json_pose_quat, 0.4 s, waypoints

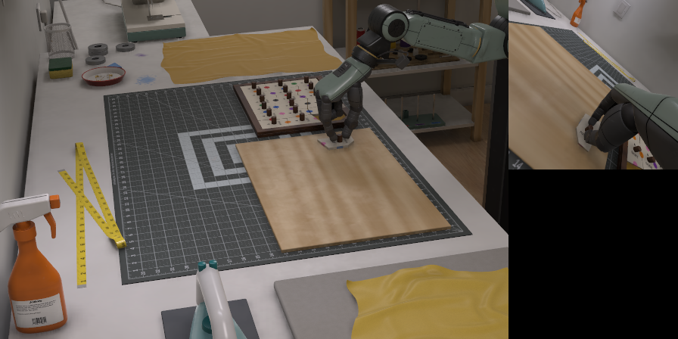R 491 -153 39, 0 0 -100, 90 -43 0, 3, tips 19 40 148, 22 70 150, 8 54 76, -13 51 68. Base. Camera 1790 1010 795, -60 -67 -44, -73 68 -5
{"arm": {"position": [0.491, -0.153, 0.039], "rotation": [0.001, 0.845, 0.534, 0.001], "gripper": 0.003, "thumb": [0.019, 0.040, 0.148], "index": [0.022, 0.070, 0.150], "middle": [0.008, 0.054, 0.076], "ring": [-0.013, 0.051, 0.068]}, "base": [0.000, 0.000, 0.000]}

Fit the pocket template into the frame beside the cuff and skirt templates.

{"arm": {"gripper": 0.015, "thumb": [0.020, 0.032, 0.148], "index": [0.021, 0.079, 0.150], "middle": [0.008, 0.053, 0.087], "ring": [-0.013, 0.050, 0.075]}}
